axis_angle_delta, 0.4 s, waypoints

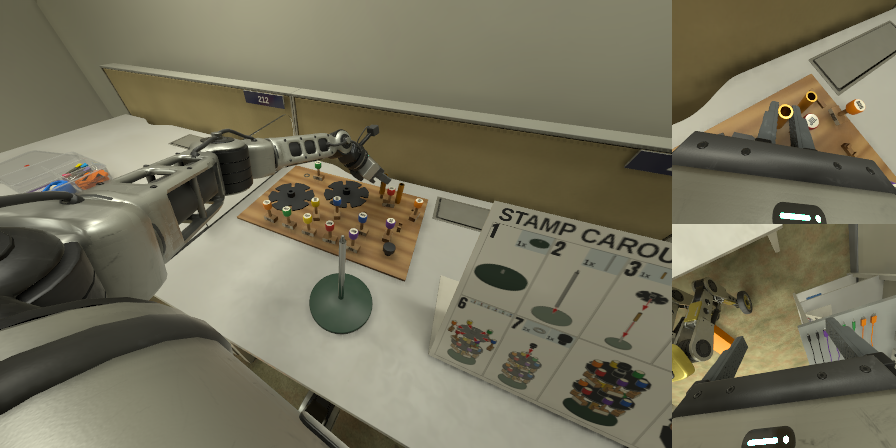R 57 -572 282, 0 0 -100, 0 -100 0, 110. L 698 226 87, 60 -47 -64, -61 -79 0, 17. Base. Head 31 45. Camera 110 43 476, 61 37 -70, 52 -85 0

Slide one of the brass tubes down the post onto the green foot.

right position: 0.0 0.0 0.0
left position: -13.0 -2.2 8.5; rotation: -0.01 -0.01 -1.00 20.0; gripper: 0.0
base: 0.0 0.0 0.0
head: -0.1 0.0
